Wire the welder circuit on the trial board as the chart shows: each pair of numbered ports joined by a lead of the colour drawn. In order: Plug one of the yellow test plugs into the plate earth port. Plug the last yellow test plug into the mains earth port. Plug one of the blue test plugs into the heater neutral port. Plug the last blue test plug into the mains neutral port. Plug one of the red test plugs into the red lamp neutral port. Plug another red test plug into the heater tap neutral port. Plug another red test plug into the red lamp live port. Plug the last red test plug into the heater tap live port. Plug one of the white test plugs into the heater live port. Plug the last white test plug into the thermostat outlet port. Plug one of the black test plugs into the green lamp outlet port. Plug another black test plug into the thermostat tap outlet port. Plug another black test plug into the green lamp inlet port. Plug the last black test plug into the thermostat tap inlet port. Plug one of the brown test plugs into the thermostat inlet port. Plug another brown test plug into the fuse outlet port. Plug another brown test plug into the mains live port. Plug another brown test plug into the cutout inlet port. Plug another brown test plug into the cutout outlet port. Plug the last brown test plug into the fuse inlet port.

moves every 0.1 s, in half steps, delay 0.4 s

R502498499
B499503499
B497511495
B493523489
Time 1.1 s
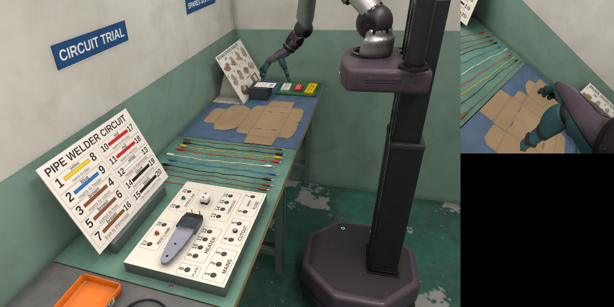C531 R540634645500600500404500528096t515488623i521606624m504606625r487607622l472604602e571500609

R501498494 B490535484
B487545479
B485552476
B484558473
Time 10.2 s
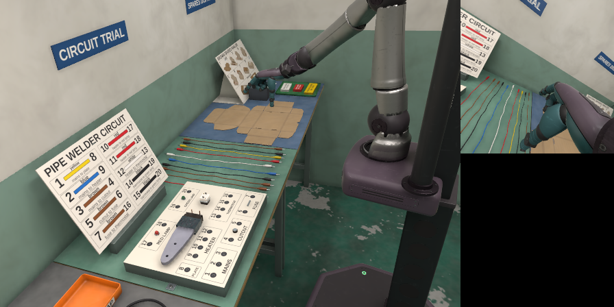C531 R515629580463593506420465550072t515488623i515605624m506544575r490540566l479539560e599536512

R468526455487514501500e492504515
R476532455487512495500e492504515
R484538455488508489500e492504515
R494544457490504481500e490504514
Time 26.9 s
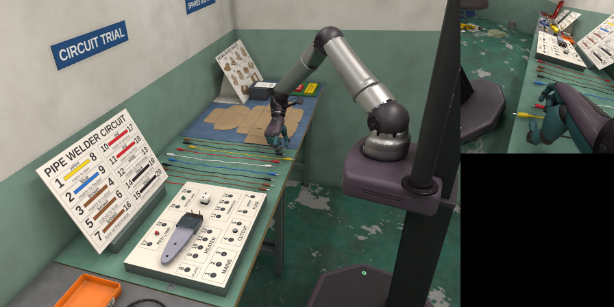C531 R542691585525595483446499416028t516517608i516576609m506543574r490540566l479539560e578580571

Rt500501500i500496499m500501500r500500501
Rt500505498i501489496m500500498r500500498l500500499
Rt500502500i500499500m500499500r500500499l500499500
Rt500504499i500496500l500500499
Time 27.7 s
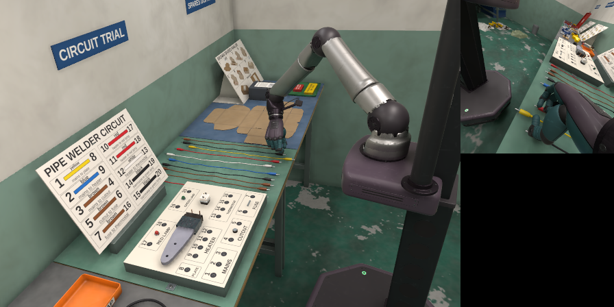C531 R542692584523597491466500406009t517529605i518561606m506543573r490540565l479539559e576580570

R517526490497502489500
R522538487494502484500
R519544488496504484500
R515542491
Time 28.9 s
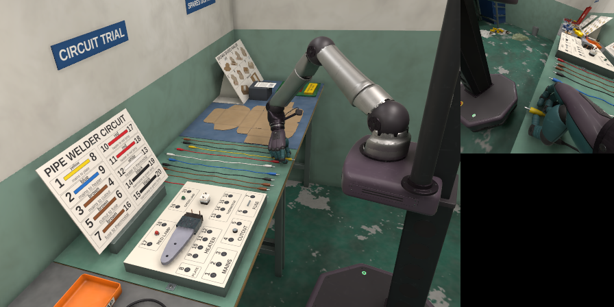C531 R546703581531594487464500407009t517529606i518564608m506543575r490540566l478539560e573588573

Rt500504500i500494500
Rt500502500i501495500
Ri501495500
Rt500499500i501494500
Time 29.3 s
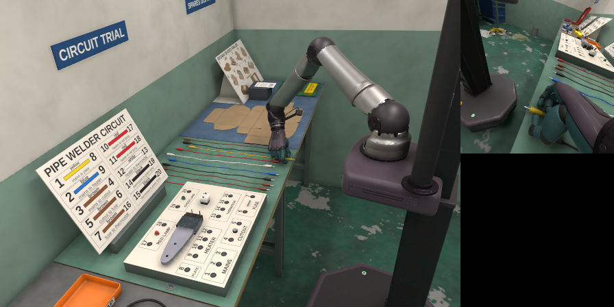C531 R546703581531594487464499407006t518532607i518562608m506543575r490540566l478539560e573588573

Rt500500498i500498498m500500499
Rt500504497i500496496m500500497r500501498l501500498
Rt501508496i501495496r500500497
Rm500500497r500500497l501500497
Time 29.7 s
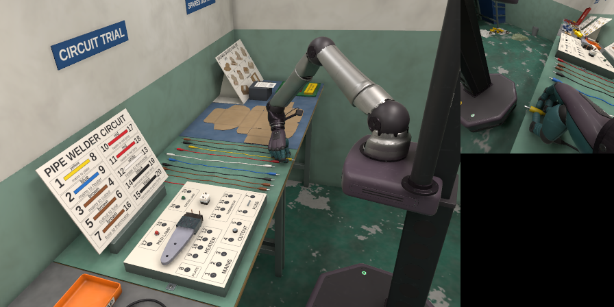C531 R546703581531594487464499407001t518534607i519556609m506543575r490540566l478539560e573588573

R502500499t500507497i501493497m500500497r500500497
R502494499t500507497m500500497r500500497l501500498
R502486499m500500497r500500497l500500498
R500478498m500500497l500500498
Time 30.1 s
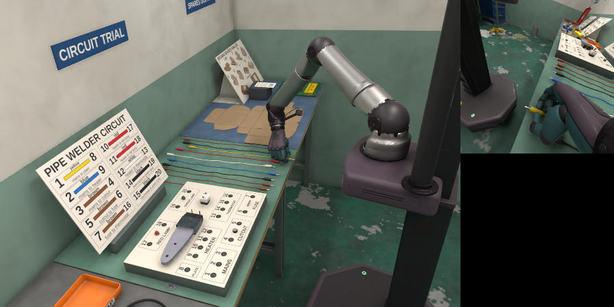C531 R546703582531594487464499407000t518535606i519555607m506544572r490540563l479539558e573588573

R500472498t501504498i501496498m500500497r500501497l500500498
R500470498t500503499m500500497l500501498
R502472499m500501498
Rr499502500l500501499
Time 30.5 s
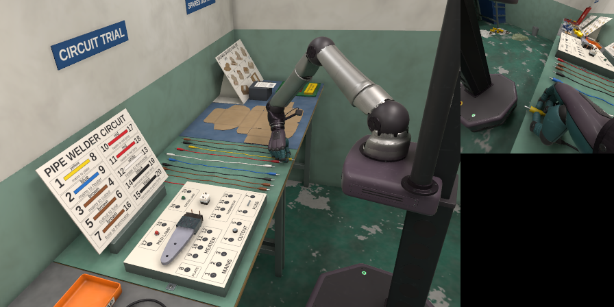C531 R546702582531594487464500407000t518535606i519555608m507544568r490540560l479539555e573587573

Ri500497498l500501500
R500496498
R500498498
hold
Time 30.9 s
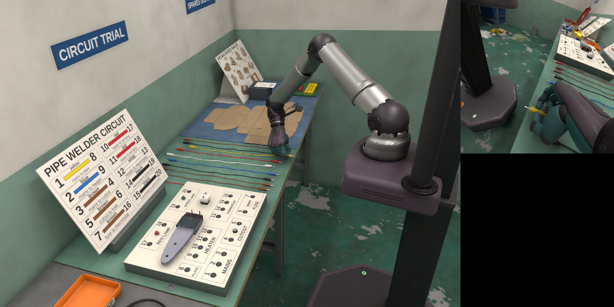C531 R546698582532594488464500407000t518534606i519555608m507544565r490541557l478540553e574584571

R500496498
R502482499500498506500
R502460499503496513500i501497499m500500501
R504428499506496524500r500500501
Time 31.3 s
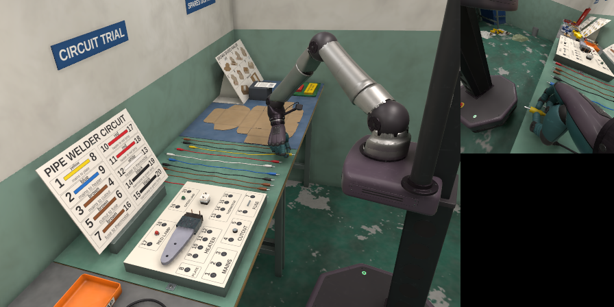C531 R546697581532594487464500407000t517534606i519555608m507545564r490542558l478541553e574584571

R505402497510494533500l501500501
R507386498511494540500m500500501e569402453
R505380497510492542500
R505378497510492542500
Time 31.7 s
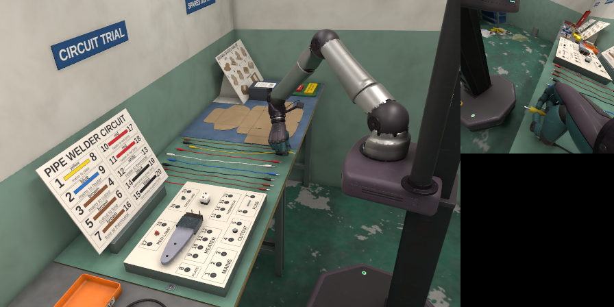C531 R546692581526596489465499406000t517535606i519555608m507545565r490542558l478541553e577579570

R504380499510492542500t501504498i500496498r500500499l500500499
R507380498512492542500t501505497i500495497m500500498r500500498
R507380498512492542500t501504498i500496498
R507380498512492542500t501505498l500500499
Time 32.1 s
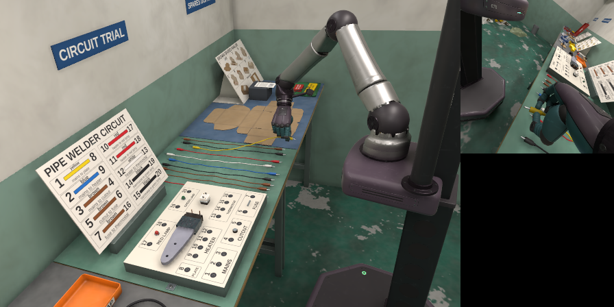C531 R546673582503600496469497405000t517534606i519555608m507545566r490542559l479541554e589562562

R504382499510490542500i501495497m500500499r500501499
R504382499510490542500t500506498i501494497l500501499
R504382499510490544500t500506497m500500499r500501499
R506382500510492544500t500507497i501493497
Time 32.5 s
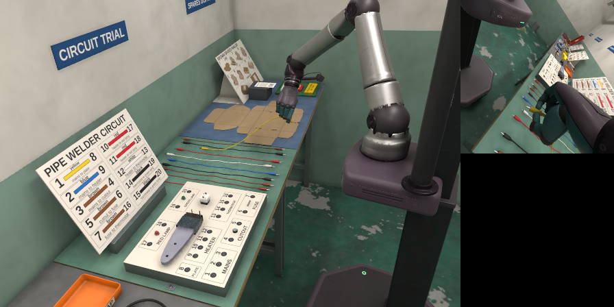C531 R546653582479598503475498403000t518535606i519555608m507545564r490542557l478541552e601551550

R507384498510492542500r500500499
R504400499510494535500
R500420500507494531500
R473444508505494528500
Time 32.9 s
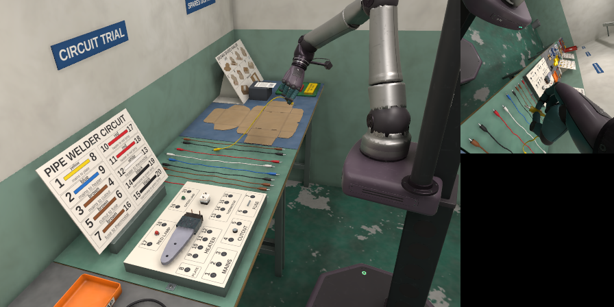C531 R545633582456589507480498402000t518535606i519555608m507545563r490543556l478542551e609544540

R440462518503492528500i501494496
R413474526503492528500t500504498i501496497
R402478531503492530500t501503499i501497498m500500501r500499501l501499501
R400480531503492530500i501496498m500500502r500499502
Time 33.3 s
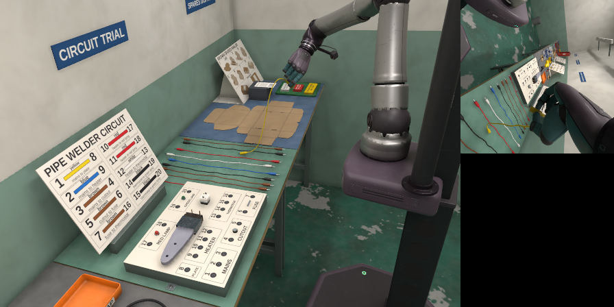C531 R544618582439579509484500401000t518535606i519554609m507545563r490543556l478542551e612541533

R404480530503492530500t501504498e495538569
R416482524504494526500t500505498i501495497e499538564
R433482520503496521500t500506497i501494497m500500499r500501499e503534552
R460476511i501494496l500501499
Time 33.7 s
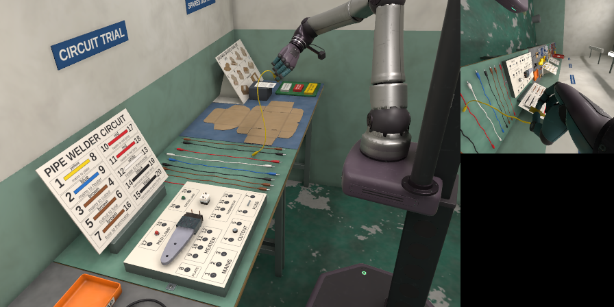C531 R528614587427568507489499401000t518535607i519555609m507545564r490542557l478541552e610545542

R481468503502498509500m500500498r500501498
R494460499t500504499i500496498m500500499r500500499
R500458498t500503498i500497498m500500501r500499501l501499501
R502456499m500500502r500499502l501499502
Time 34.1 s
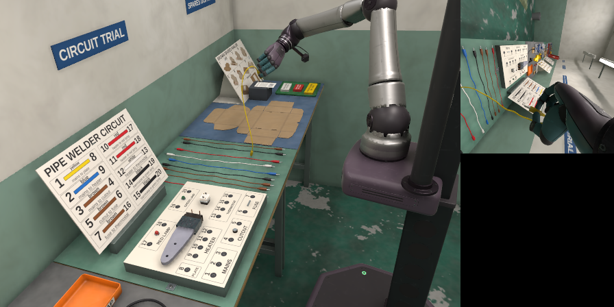C531 R516610591419559506493499400000t518535606i519554608m507545564r490543557l478541552e610551551

R502458499m500500503
R500470498t500503499r500500501
R500482498
hold
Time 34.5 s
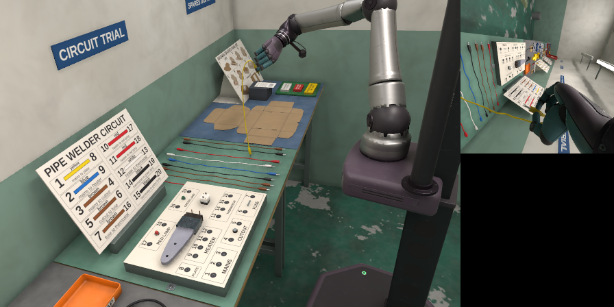C531 R515604591418557506493500400000t518535606i519555608m507544564r490542558l479541552e610550550

hold
hold
Re507504506
Re525512516
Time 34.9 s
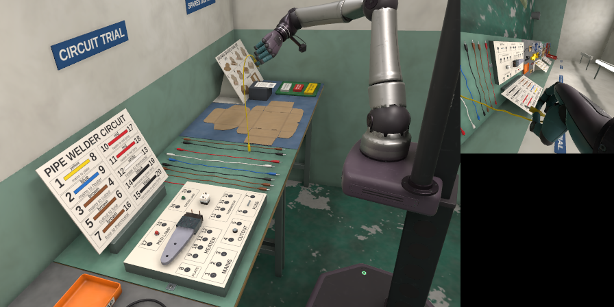C531 R515600591418557506493500400000t518534606i519555608m507544566r490542559l479541553e610550549

R502500499e540522531
Re550532537
Re553538542
Re553544544
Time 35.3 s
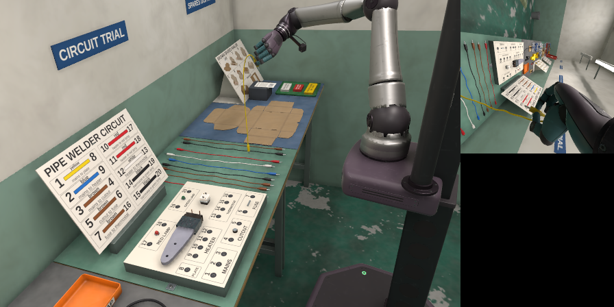C531 R515600591418557505493500400000t518534606i519555608m507544566r490542559l479541553e611550550

R502496499500500500500e550548546
Re548554547
Re546558548
Re541564549
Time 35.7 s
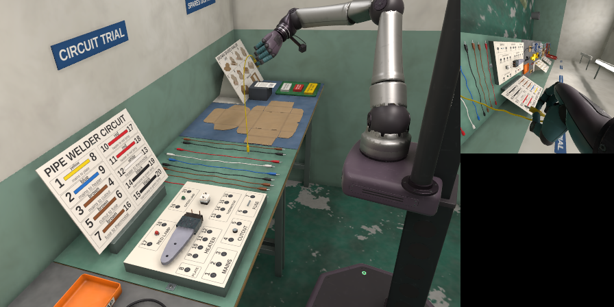C531 R515600591418557505493500400000t518534606i519555608m507544566r490542559l479541553e619556556

Re537568548
Re530566545
hold
hold
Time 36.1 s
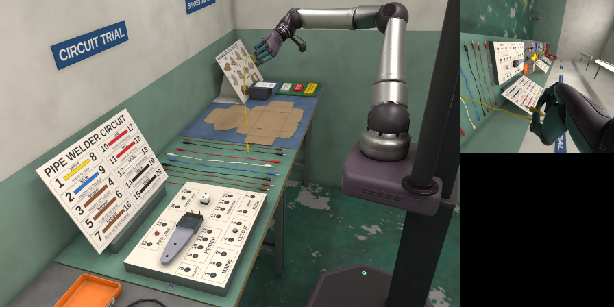C531 R515600591418557505493500400000t518534606i519555608m507544566r490542559l479541553e627565564

hold
hold
hold
R504472493500498500500
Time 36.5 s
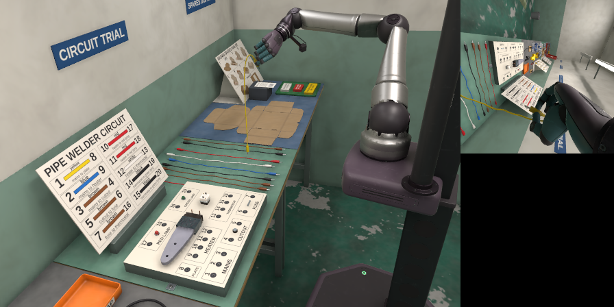C531 R515600592418557505493500400000t518534606i519555608m507544566r490542559l479541553e631573570

R505446487500494500500
R510424478500490500500
R514418470500486500500
R519418464500484500500
R521420456500480500500
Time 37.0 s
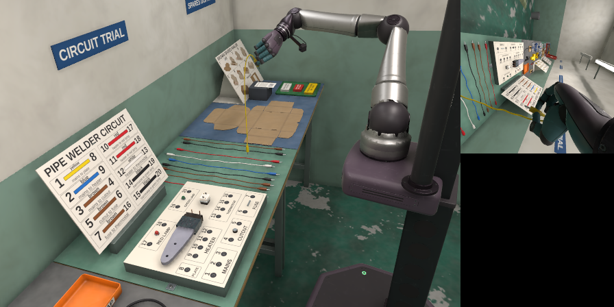C531 R515598591418557505494500400000t518534606i519555608m507544566r490542559l479541553e630572569

R526442447500476500500
R526464436500472500500
R529486425500468500500t500504499i501496498
R528494414500466500500
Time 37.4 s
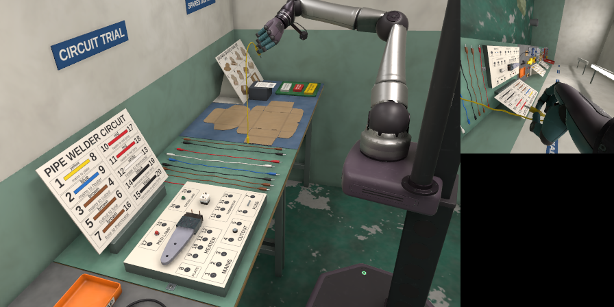C531 R517585586418557499501500400000t518534606i519555608m507544566r490542559l479541553e628569567

R524498403500466500500r500500501l500500501
R520500394500466500500
R514500386500468500500
R509498381500470500500
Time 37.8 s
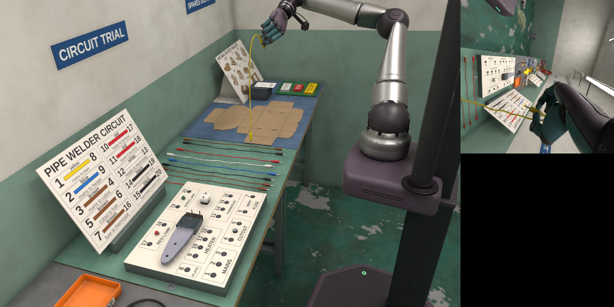C531 R521579575419557486517500402000t518535607i519555608m507544566r490542559l479541553e629568566

R502498377500474500500
R496498375500478500500
R489500371500484500500
R481498368500486500500
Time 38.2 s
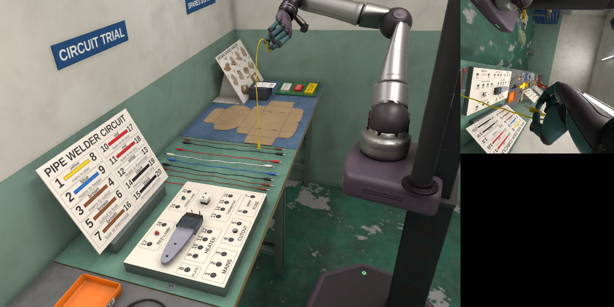C531 R524579558423557471535500406000t518535607i519555609m507544566r490542560l478541554e630566564

R474498366e481474479
R468498364498494501500t501504498r500500499e475470477
R465500366i501495497m500500499l500500499e471468474
R464500365t501505498i501494497m500500498r500500498l500500498e465466475
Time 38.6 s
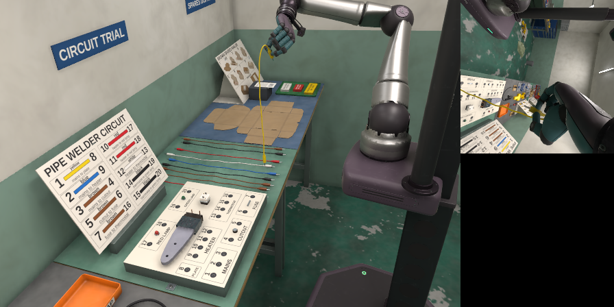C531 R523579537428558462546500411000t518535607i519555609m507544566r490542560l478541554e629564562

R461498367t501506497r500501498l500501498e460466471
R459498366500500500500i501493496m500500498r500501498e452466469
R459498366t500507497l500501499e447466466
R462498365r499500499e443466463
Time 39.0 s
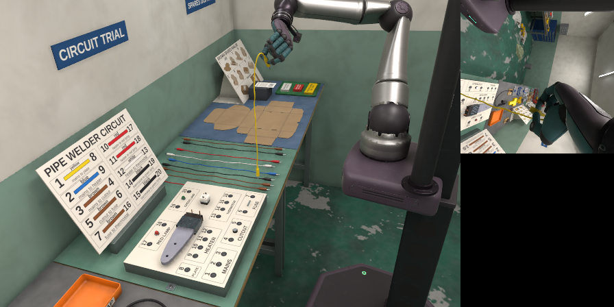C531 R518579514429557459549500413000t518535607i519555608m507545566r490542559l478541553e625558558

R461498367e440466458
R461498367m500501499e437466453
R462498373e438468452
R465498382e440472452
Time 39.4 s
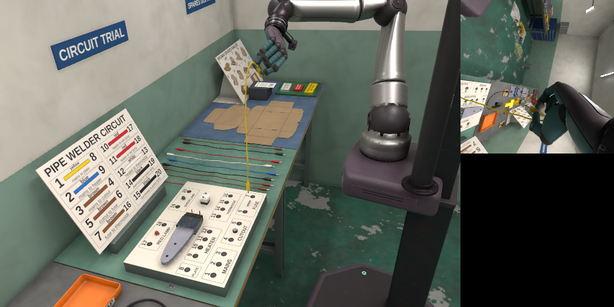C531 R511579492429558459550500413000t518535607i519554609m507545564r490543557l478542552e616552552

R469496393e446476453
R472496404e449482456
R476496416e454484460
R479496427e459488465
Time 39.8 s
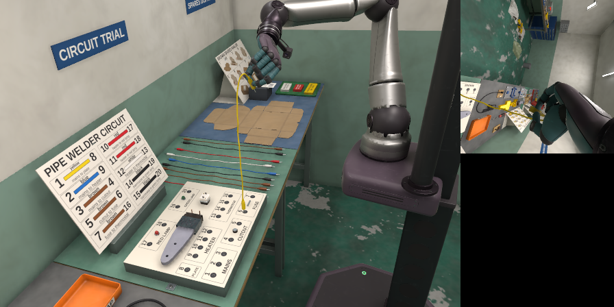C531 R504579470429558459550500413000t518535607i519554609m507545563r489543556l478542551e606547544

R482496440e466492471
R485498451t500506497i501494496e471494476
R491498463t500504498i501496497
R495498472t500503499i500496498m500499502r500500501l501499501
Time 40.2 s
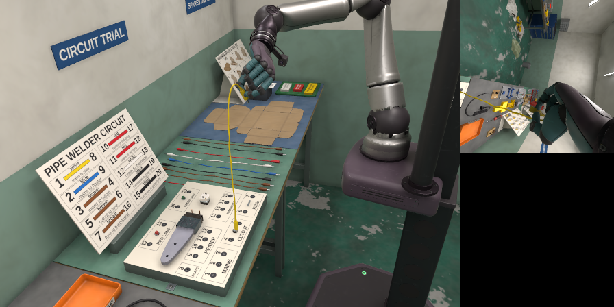C531 R499579454429558459550500413000t518535607i519554609m507545563r489543556l478542551e597544537

R498498483m500499503r500499502
Ri501496498l501499502
Rm500500502
hold
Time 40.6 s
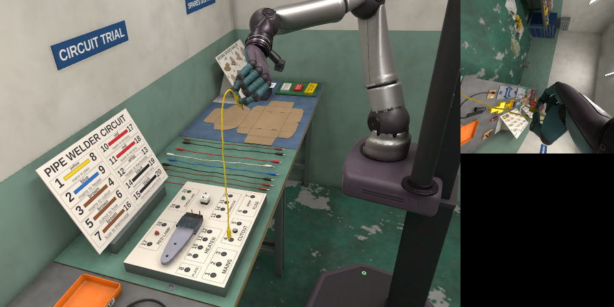C531 R496579446429558459549500413000t518535607i519555608m507545563r489543556l478542551e593543534

R504498501
hold
hold
hold
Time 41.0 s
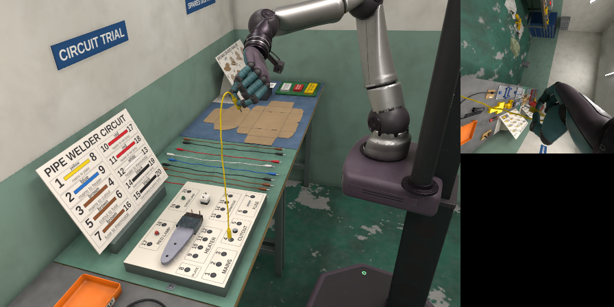C531 R495579444429557459549500413000t518535607i519555609m507544566r490542559l478541553e592543533

R505498503
hold
hold
hold
hold
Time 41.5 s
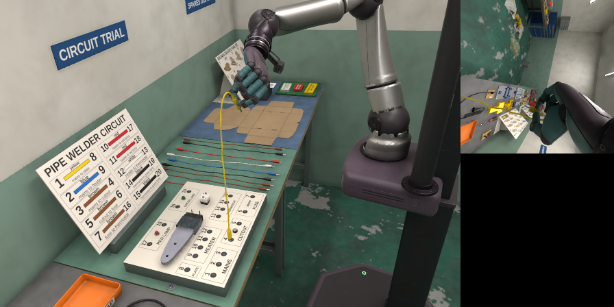C531 R496579444429557459549500413000t518535607i519555609m507545566r490542559l478541553e592543533

R506538501
R504574501
R488596507
R464594514
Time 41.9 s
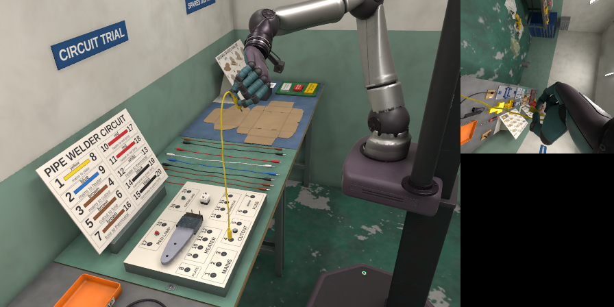C531 R496579445429557459550500413000t518535607i519555609m507545566r490542559l478541553e593543533

R433580522500504500500t500504498e427534521
R408570529500510502500t501505498i501495497e421534509
R402558531500524502500t501505497m500500499r500501499l500500499e436524499
R406552530500536502500t501506497i501494496m500500498r500501498l500501498
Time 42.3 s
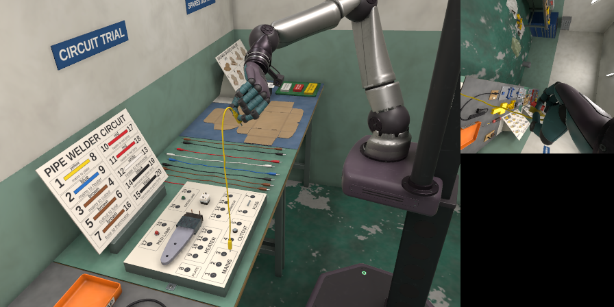C531 R494592446429557459549500413000t518535607i519555609m507545566r490542559l478541553e587547538

R417544529501546504500i501493496m500500497
R423544526501550504500t500507497
R420552521499552504500r500500499
R416564516499550504500
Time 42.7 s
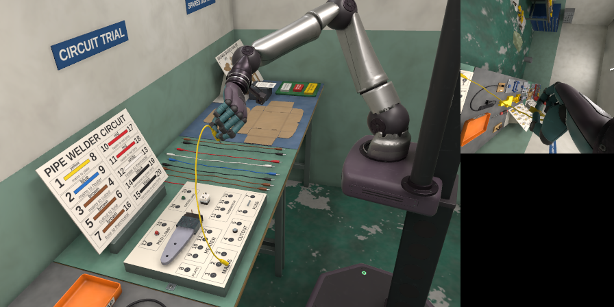C531 R478603450425557467540499408000t518535607i519555609m507545565r490543558l478541552e575551539

R414584507499540504500
R415598495499530504500
R421612485500518502500
R430618476
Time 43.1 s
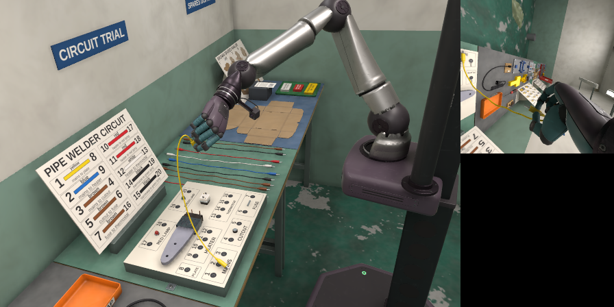C531 R463612455418556489513500401000t518535607i519555609m507545563r490543556l478542551e569552535

R440624469498504501500
R451626463491502502500
R473628452481500501500
R498624442471500501500
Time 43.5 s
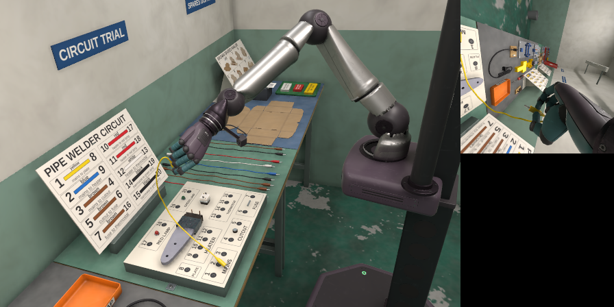C531 R449630454416555500500500400000t518535607i519555609m507545563r490543556l478542551e553562532

R526616436461500501500
R543602434454500501500
R550594440454500503500
R545586451460502502500e510738525
